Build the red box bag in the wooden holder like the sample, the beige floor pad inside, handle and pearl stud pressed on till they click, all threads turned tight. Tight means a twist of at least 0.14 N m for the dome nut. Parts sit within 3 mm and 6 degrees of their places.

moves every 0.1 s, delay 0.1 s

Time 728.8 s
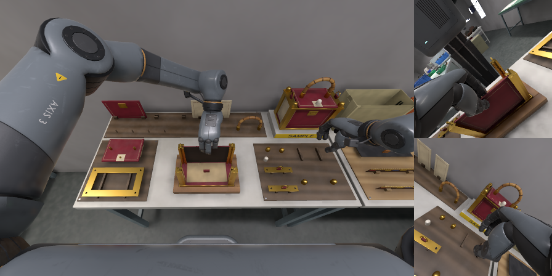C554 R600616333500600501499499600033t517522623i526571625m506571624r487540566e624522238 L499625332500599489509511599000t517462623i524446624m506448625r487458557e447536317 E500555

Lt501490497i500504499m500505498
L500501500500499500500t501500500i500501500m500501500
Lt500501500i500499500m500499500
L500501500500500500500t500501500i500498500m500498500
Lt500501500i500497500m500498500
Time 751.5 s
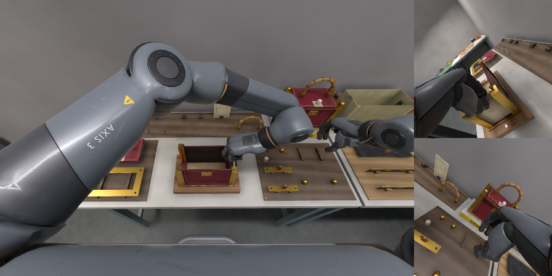C554 R600616333500600501499499600032t517523623i526570625m506571624r487540566e624522237 L522625324484599499599516501000t516463623i524448625m506447624r486457556e481541309 E500555

Rt500499500i500501500m500501500r500500501 Lt500501500i500499500e496508503
Rt500504499i500499500m500498500r500500499 L499500500500500500500t500501500i500498500m500498500
Rt500499501i500500501m500500501r500500501 L500500500t500502500i500498500m500497500e498505501
Rt500502500i500500501 L500498500t500506500i501493500m500493500r500501502e498504502
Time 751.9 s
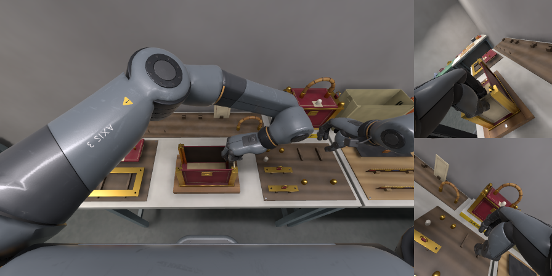C554 R600616333500600501499499600027t517526623i525568624m506570624r487540566e624522237 L522625324485599499599516501003t516465624i524446625m506445625r486457556e480543310 E500555

Rt500508498i500497499m500497499r500500498 L500489500t500511500i501487500m500488500r500501505
R500498500t500499500i500500499m500499500r500501500 L499478499t501512500i501485500m500487500r500501505e497482501
R500488500i500501500r500500501 L492465499500498500500t501507500r500501505e491463501
R498478501i500502501 L482460497500494499500r500501505e485455502
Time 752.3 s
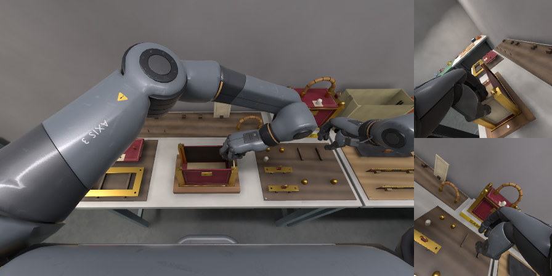C554 R600616333500600501499499600020t517530622i525566624m506568624r487540565e623522237 L522620324485599499599515501025t516475624i525434625m506434624r487458561e478540310 E500555

R490469506501500500500 L464473493500487499500m500498500r500501504e468464507
R480466513502500500500 L448491490500482498500r500501503e455472509
R467479524503500500500 L440501491500479498500e449478508
R457496532504500500500 L438504491500478498500e445485506
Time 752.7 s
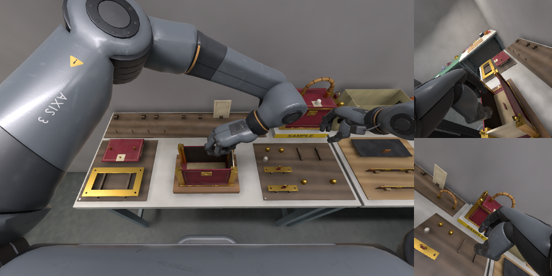C554 R596604336500600503499497600026t517526623i525568625m506568624r487540567e622520235 L508610322487599498598513518032t517478624i526429625m506429624r487459566e466524313 E500555

R453505536504500500500 L439505490500479499500e441491503
R453507536504500500500 L440505489500479499500e440494498
R453506534505499499500 L440505489500478499500e439495492
R453506533505499499500 L439505488500478499500e436500487
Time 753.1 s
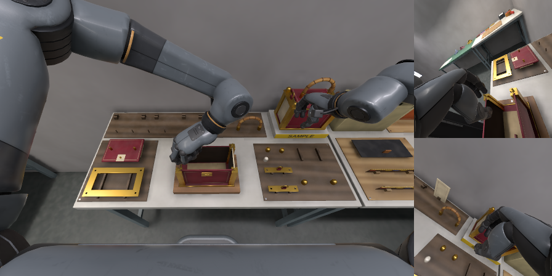C554 R577605350500600508499492600026t517526623i525568625m506568624r487540567e625526254 L483611317491600496588510547032t517478624i526429625m506429624r487460566e441519313 E500555

R452505534505500500500 L439505488501479499500
R452506534505500500500 L439505489501479499500
R452507534505500500500 L440505489501479499500
R453508533505500500500 L441505489501479499500
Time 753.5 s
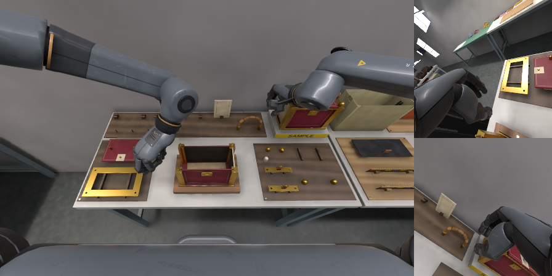C554 R557607365500599515498485599026t517526623i525568625m506568624r487540567e620533277 L457613312496600495569506572032t517478624i526429625m506429624r487460566e414518305 E500555

R453507533505500500500 L441504489501479500500
R453507534505500500500 L441504489501479500500e453508453
R453507534505499500500 L441505489502479500500e457512449
R454508533505499500500 L441505489502479500500e463513446
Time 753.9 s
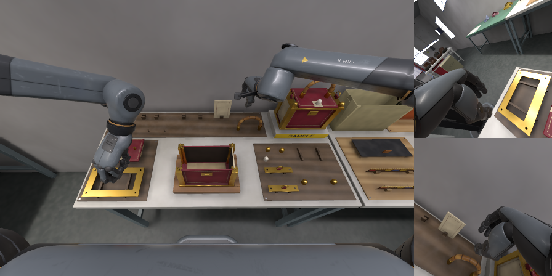C554 R536610380500598521498479598026t517525623i525568625m506568624r487540567e607541297 L432615308499600497543504590032t517478624i526429625m506429624r487460566e392520287 E500555

R459514530505500500500 L441504489502480500500e472512448
R467521524504500500500 L443505489502480500500
R481524514 L450511490501482501500
R494522506 L460518492501486501500
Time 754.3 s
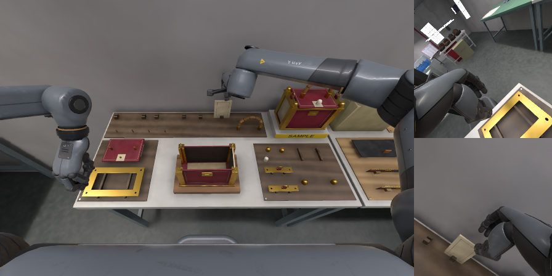C554 R518615393500596527498473596026t517525623i525568625m506568624r487540567e591549309 L407618303501600500514500599032t517478624i526429625m506429624r487460566e379525264 E500555

R501514502501500500500 L477521496501492501500
L492520499
R501501499 L499512500500499500500
L500504500
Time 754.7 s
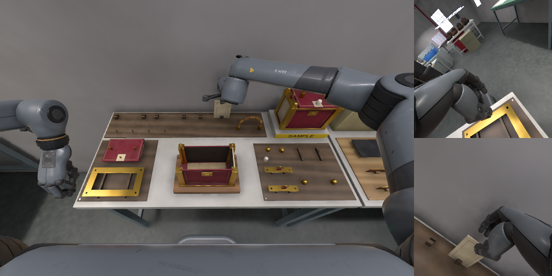C554 R516621395500596529498471596026t517525623i525568625m506568624r487540567e587552310 L395626301500600500500500600032t517478624i526429625m506429625r487460566e378527261 E500555

hold
hold
R501500500
hold
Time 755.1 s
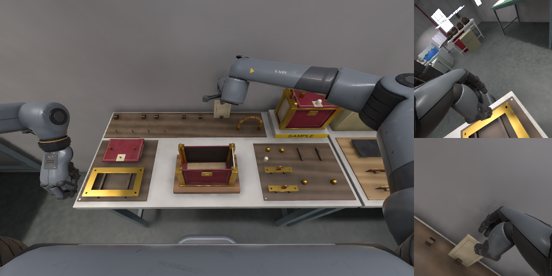C554 R516621395500596529498471596026t517525623i525568625m506568624r487540567e588553310 L395627301500600500499500600032t517478624i526429625m506429624r487460566e378527261 E500555

hold
R501500500
hold
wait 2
R499507500t500505500i500495500m500495500
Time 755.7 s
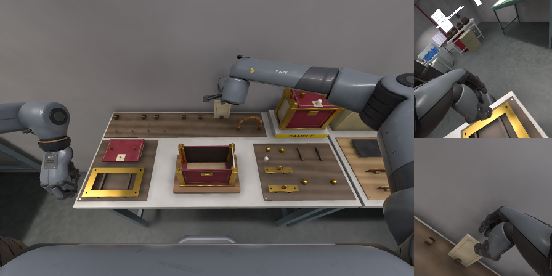C554 R517621395500596529498471596026t517525623i525568625m506568624r487540567e588552310 L395627301500600500499500600032t517478624i526429625m506429624r487460566e378527261 E500555

R498514499
R499518499i499495500m500495500
R500515500t500503500i499495500m500495500
R500509502t500503500i499495500m500495500
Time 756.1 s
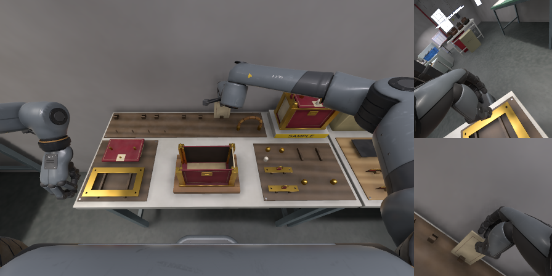C554 R516626395500596528498472596017t517530623i525564625m506563624r487540567e587555310 L395627301500600500499500600032t517478624i526429625m506429624r487460566e378527261 E500555

R500503503t500503500i499494500m500495500
Rt500504500i499494500m500495500
Ri499494500m500495500
Rt500504500i499494499m500495500
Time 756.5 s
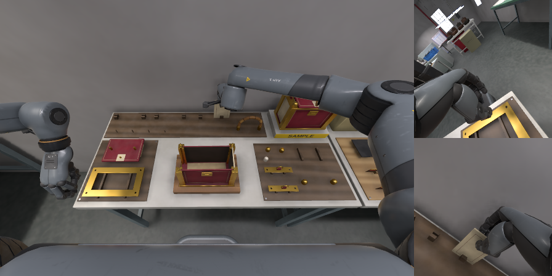C554 R516629396500596528498472596007t517533623i524557625m506557625r487540567e586556311 L395627301500600500499500600032t517478624i526429625m506429624r487460566e378527261 E500555

Rt500504500m500495500
Rt500503499m500499499r500500499
Rt501510496i500494498m500497497r500500497
Rt502517493i499491496m500493495
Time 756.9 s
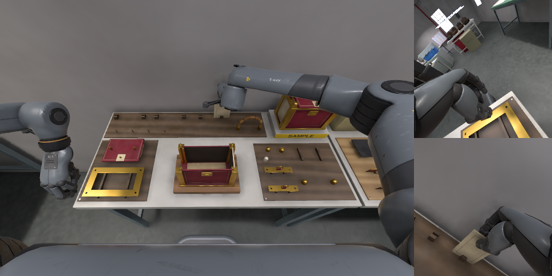C554 R516629396500596529498471596001t517535624i524553625m506553625r487540567e586556311 L395627301500600500499500600032t517478624i526429625m506429624r487460566e378527261 E500555

Rt502518493i499490496m500492496r500500497
Ri499490496r500500497
Rr500500497
R500498500r500500497
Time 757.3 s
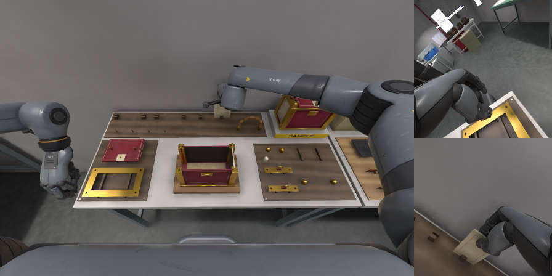C554 R516629396500596529498471596000t517537623i524553625m506553624r487540563e586556311 L395627301500600500499500600032t517478624i526429625m506429624r487460566e378527261 E500555

R500495500r500500497
R500487499
R500478497r500501497
R497466492500503499500
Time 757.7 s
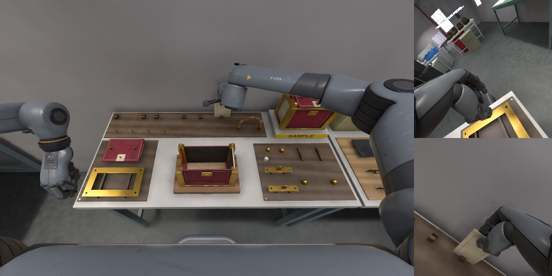C554 R516626395500596528498472596000t517537623i524552625m506553624r487540559e586555310 L395627300500600500499500600032t517478624i526429625m506429624r487460566e378527261 E500555

R492459485499508499500
R485462473498516500500r500501499
R478470461497524501500
R474475455497528500500
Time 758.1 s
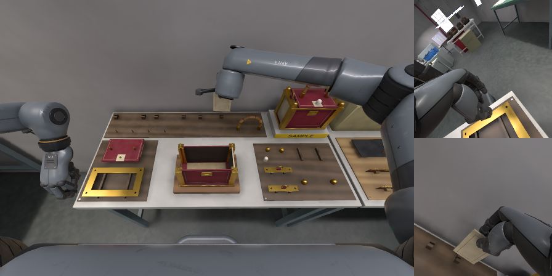C554 R513611389503596527510472596000t517537623i524552625m506553624r487541557e586548311 L395627301500600500499500600032t517478624i526429625m506429624r487460566e377527261 E500555

R473476455497530500500
R474476455497530501500e452482514
R474477454497530501500e448471510
R474476454498529500500e448469505
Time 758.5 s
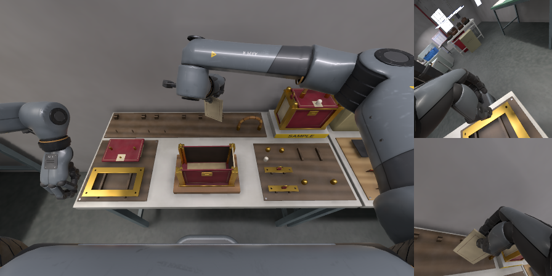C554 R503601369511597520549477584000t517537623i524552625m506553624r487542557e571543316 L395627300500600500499500600032t517478624i526429625m506429624r487460566e378527261 E500555

R474477454498529501500e450472500
R474477454497530502500e448464494
R474476454497530502500e448456487
R475475454498530502500e451456481
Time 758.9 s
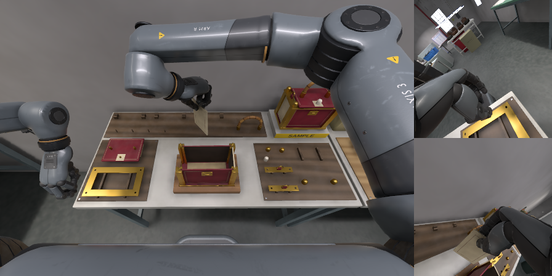C554 R492591349515598512580481557000t517537623i524552625m506552624r487542557e550529317 L395627301500600500499500600032t517478624i526429625m506429624r487460566e378527261 E500555

R476477455499529502500e457463478
R478481460499526502500e465474480
R481488467499522502500e473484484
R487503477499516501500e481493489
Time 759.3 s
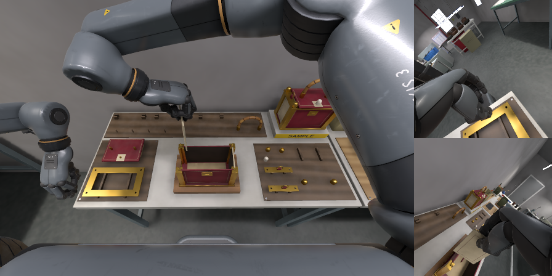C554 R482582331515599504597485521000t517537623i524552625m506552624r487542557e532514309 L395627301500600500499500600032t517478624i526429625m506429624r487460566e378527261 E500555

R493516486499510501500e485499493
R497521494e489500495
R499518498e491499495
R500511499e495500497
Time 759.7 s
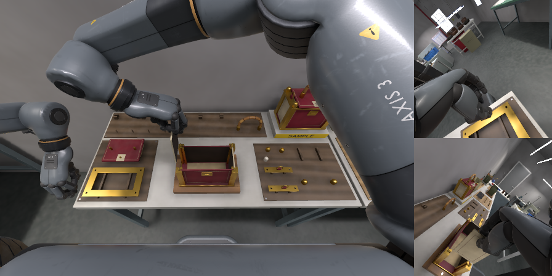C554 R478587323514599501599486505000t517537623i524552625m506552624r487542557e525512305 L395627300500600500499500600032t517478624i526429625m506429624r487460566e378527261 E500555

hold
hold
hold
R500504501501501499500
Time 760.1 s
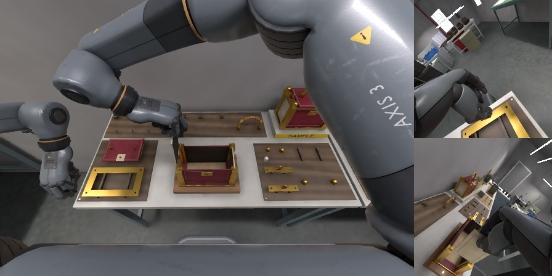C554 R478589323513599501599487505000t517537623i524552625m506552624r487542557e523512304 L395627301500600500499500600032t517478624i526429625m506429624r487460566e378527261 E500555

R500508500502501497500e496510503
R500510500502500497500e496513504
R500510500501500497500e496512503
hold
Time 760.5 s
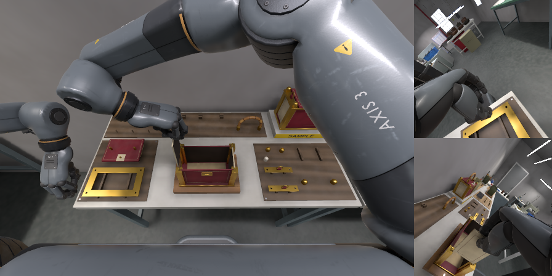C554 R478593323517599503598483504000t517537623i524552625m506552624r487542557e522515305 L395627301500600500499500600032t517478624i526429625m506429624r487460566e378527261 E500555

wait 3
R500500500
hold
R499500500
hold
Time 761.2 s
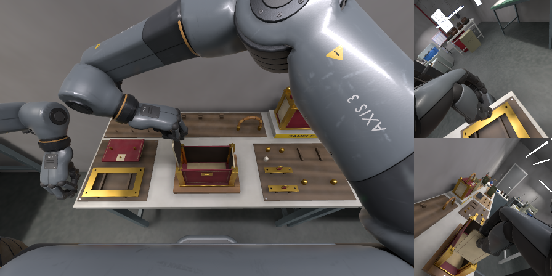C554 R478594324518598503598482503000t517537623i524552625m506552624r487542557e521517305 L395627301500600500499500600032t517478624i526429625m506429624r487460566e378527261 E500555

R500500499t503517494i499489495m500494497r500501500
hold
hold
R501503500
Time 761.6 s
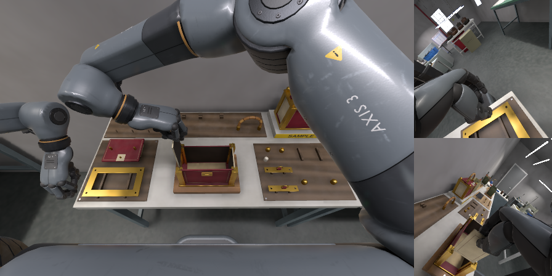C554 R478594323518598503598482504000t517537623i524552624m506553624r486543557e521517305 L395627301500600500499500600032t517478624i526429625m506429624r487460566e378527261 E500555

R501506500
R501508499
R501507499
R500505500
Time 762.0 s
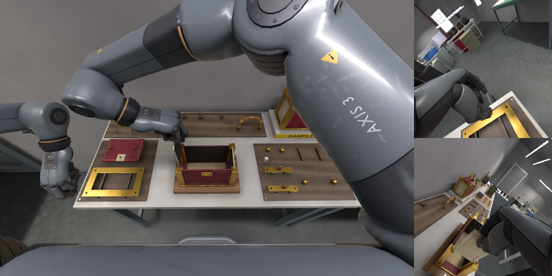C554 R478596323518598503598482503000t517537623i524552624m506553624r486543557e521518305 L395627301500600500499500600032t517478624i526429625m506429624r487460566e378527261 E500555

hold
hold
hold
hold
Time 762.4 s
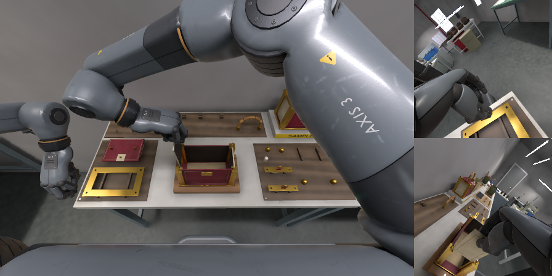C554 R478596323518598503598482503000t517537623i524552624m506553624r486543557e521519306 L395627301500600501499499600032t517478624i526429625m506429624r487460566e378527262 E500555

hold
R501502501500501500500
R500500501
R500498501500502500500
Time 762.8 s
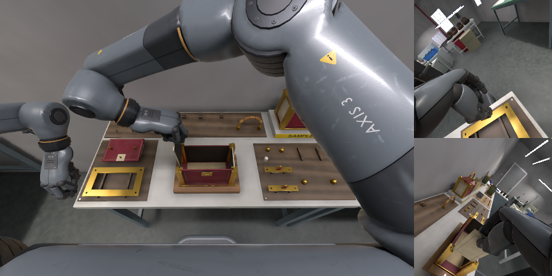C554 R478596323518598503598482503000t517537623i524552624m506553624r486543557e521519306 L395627301500600500499500600032t517478624i526429625m506429624r487460566e378527262 E500555

R499497501
R500497500500501500500
hold
hold
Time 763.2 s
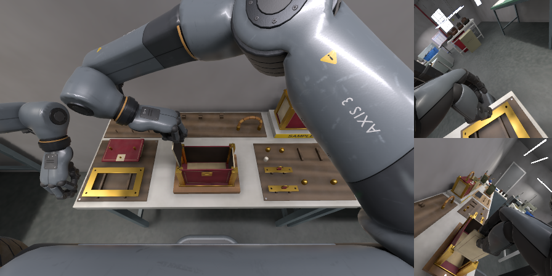C554 R478595323518598503598482501000t517537623i524552624m506553624r486543557e521518305 L395627301500600500499500600032t517478624i526429625m506429624r487460566e378527261 E500555

R500500500
hold
R501500500500500502500
R501499499500500504500e505493500
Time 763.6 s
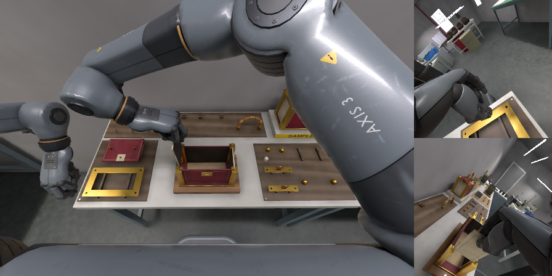C554 R478595323518598503598482501000t517537623i524552624m506553624r486543557e521518305 L395627301500600500499500600032t517478624i526429625m506429624r487460566e378527261 E500555

Re503493499
hold
R500500500
hold
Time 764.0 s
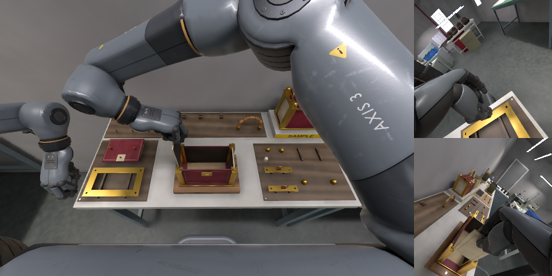C554 R478595323515599503599485501000t517537623i524552624m506553624r486543557e522517305 L395627301500600500499500600032t517478624i526429625m506429624r487460566e378527261 E500555

hold
R501500500
R502501500
R501502501499500501500
R501504501
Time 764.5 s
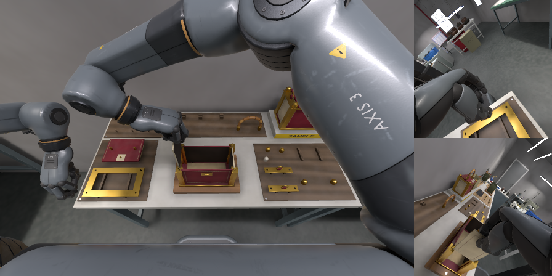C554 R478595323515599503599485501000t517537623i524552624m506553624r486543557e522517306 L395627301500600500499500600032t517478624i526429625m506429624r487460566e378527261 E500555

R500505501498500500500
R500506501
R500504501
hold
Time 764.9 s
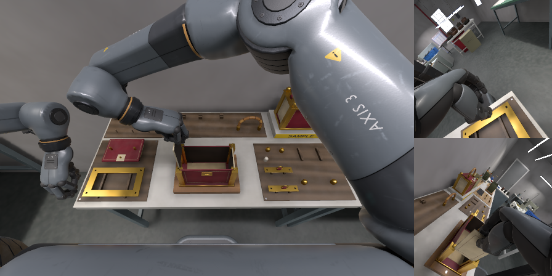C554 R478597324514599501599486501000t517537623i524552624m506553624r486543557e522518306 L395627301500600500499500600032t517478624i526429625m506429624r487460566e378527261 E500555

hold
hold
hold
R500510500
R500520500500501500500
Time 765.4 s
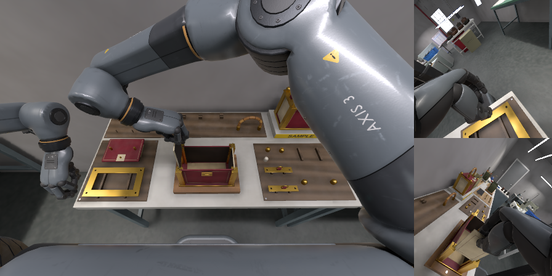C554 R478598324514599501599486501000t517537623i524552624m506553624r486543557e522519306 L395627301500600500499500600032t517478624i526429625m506429624r487460566e378527261 E500555

R500529500
R500533500500501501500
R500534500
R500533500500501501500
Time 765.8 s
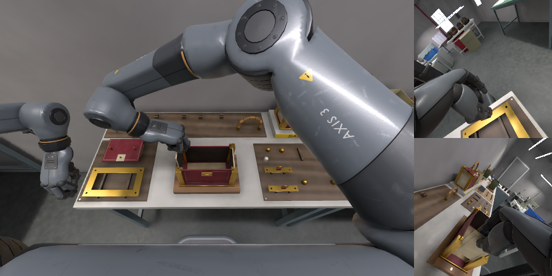C554 R478611324514599500599486500000t517537623i524552624m506553624r486543557e520526307 L395627301500600500499500600032t517478624i526429625m506429624r487460566e378527261 E500555

R501530500e498526504
R500525500e503527505
R500518500500501500500e504523504
R500512500501502500500e502515502
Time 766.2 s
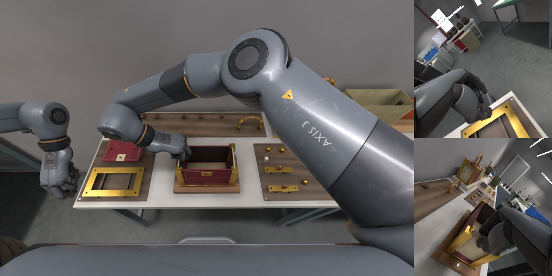C554 R478623324514599500599486499000t517537623i524552624m506553624r486543557e519536309 L395627301500600500499500600032t517478624i526429625m506429624r487460566e378527261 E500555

Le499502499
hold
hold
R500501500
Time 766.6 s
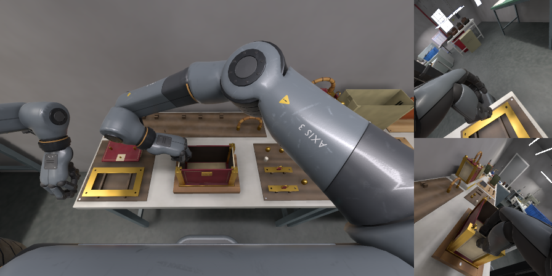C554 R478625324514599500599486497000t517537623i524552624m506553624r486543557e520540309 L395627301500600500499500600032t517478624i526429625m506429624r487460566e377528261 E500555

hold
Rt502514495i499493497m500496498 L500498500t500503500i500498500m500498500
Rt501505498i500497499m500498499 L500491500t500504500i500496500m500496500
R500501500499499500500t500499500i500501500m500501500e502503501 L502485500
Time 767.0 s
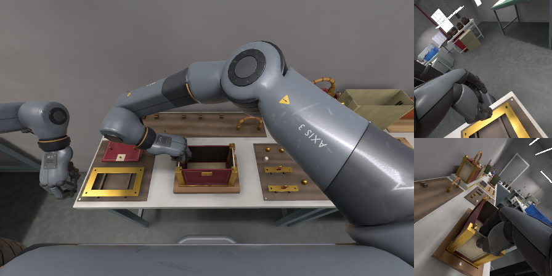C554 R478625324514599500599486497000t517537623i524552624m506553624r486543557e520540309 L395626300500600500499500600035t517479624i526428625m506428625r487460566e377527261 E500555

Rt500499500i500501500m500501500e504505502 L509492500
R501501500500500500500t500498500i500502500m500502500 L517506501
Rt500498500i500502500m500502500e503505502 L524525501
R500498500t500494500i501507500m500507500r500499501 L528538501
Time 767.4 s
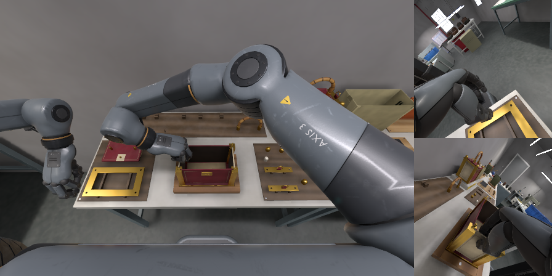C554 R478625324514599500599486498004t517535623i524555625m506555624r486543557e520542310 L400626301500600501499499600040t517481624i526425625m506425625r487460566e377527261 E500555

R500489500t500489500i501513500m500513500r500499505 L528541501
R501478500500501500500t500488500i501514500m500514500r500497507 L525538500500500500500
R507464499500503500500t500493500i501510500r500498507e509469502 L516530499
R516457498500506501500r500499505e515454501 L508521499
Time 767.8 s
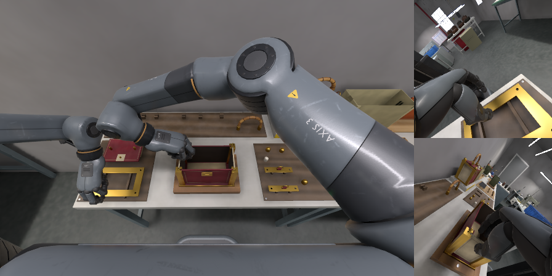C554 R479619324514599500599486497028t517524623i525568625m506569624r487540562e522540310 L411643301499600500499500600040t517481624i526425625m506425625r487460566e381533275 E500555

R534467497500513501500e532458505 L503511499
R551482495500520501500e545468508
R560491495500523502500r500500501e552473507
R562493495500524502500e557479504
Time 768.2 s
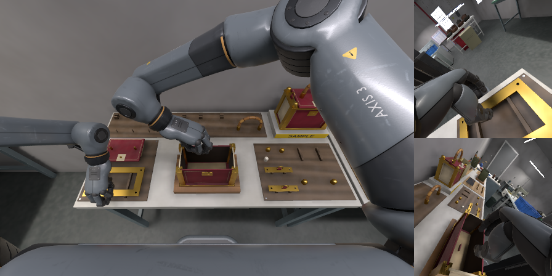C554 R495607322511599498596489476032t517522623i526571625m506571624r487540566e535523313 L412647301500600500499500600040t517481624i526425625m506425625r487460566e383537279 E500555

R562494494500524501500e561485500
R561494494500523501500
R560495493500523501500
R561495493501524501500
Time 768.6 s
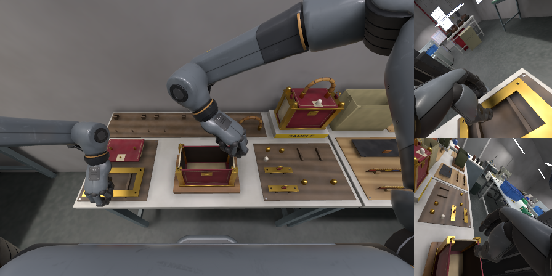C554 R520604320507600496583492445032t517522623i526571625m506571624r487540567e560515313 L412647301500600500499500600040t517481624i526425625m506425625r487460566e382536278 E500555

R561495493501524501500
R561495494501523501500
R560495494501523501500
R560495493501523501500
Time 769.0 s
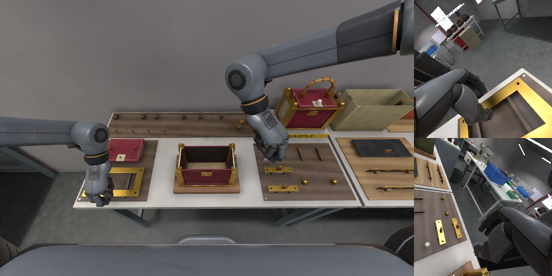C554 R546602317503600497559496420032t517522623i526571625m506571624r487540567e587513303 L412647301500600500499500600040t517481624i526425625m506425625r487460566e382536278 E500555

R560495493501523500500
R559494493501523500500
R559494494502522500500
R557496494502522500500
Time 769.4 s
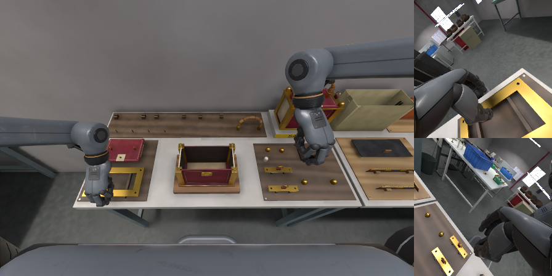C554 R571600315500600499529499404032t517522623i526571625m506571624r487540567e609514284 L412647301500600500499500600040t517481624i526425625m506425625r487460566e382536278 E500555

R551503494501520500500
R541511495501516499500
R525518498501509499500e508511489
R509519500e503510501
